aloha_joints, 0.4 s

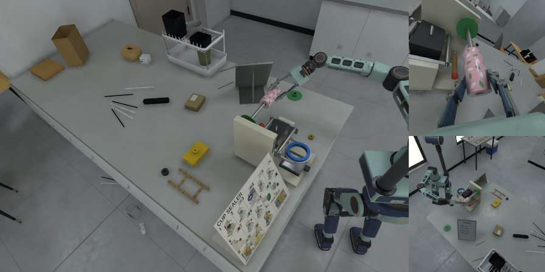R joints 3 86 89 73 -32 53 61, 431 554 275, -40 79 -47, 37 60 71, 57. Torso joints 370. Base. Camera -626 700 1243, 60 17 -78, 12 -99 -11
[0.053, 1.498, 1.557, 1.275, -0.559, 0.921, 1.069, 0.41, 0.370, 0.000, 0.000, 0.000]

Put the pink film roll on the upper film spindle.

[0.041, 1.490, 1.548, 1.347, -0.575, 0.845, 1.118, 0.31, 0.371, 0.000, 0.000, 0.000]
